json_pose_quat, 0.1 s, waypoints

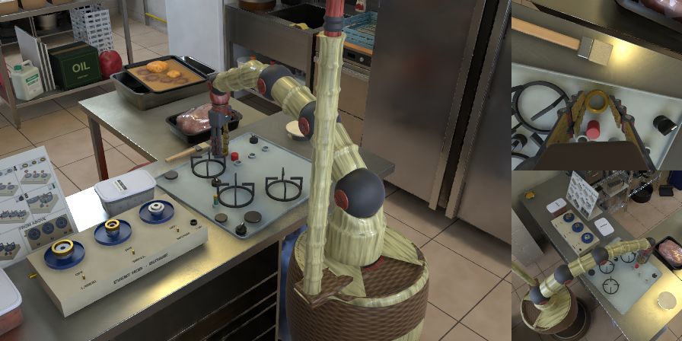R 839 -44 908, 0 0 -100, 47 -88 0, 48. Camera -733 832 1960, 70 -46 -54, -55 -84 1
{"arm": {"position": [0.839, -0.044, 0.908], "rotation": [0.001, 0.971, 0.240, 0.001], "gripper": 0.048}}

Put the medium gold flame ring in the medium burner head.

{"arm": {"position": [0.828, -0.030, 0.992], "rotation": [0.002, 0.971, 0.239, 0.001], "gripper": 0.040}}
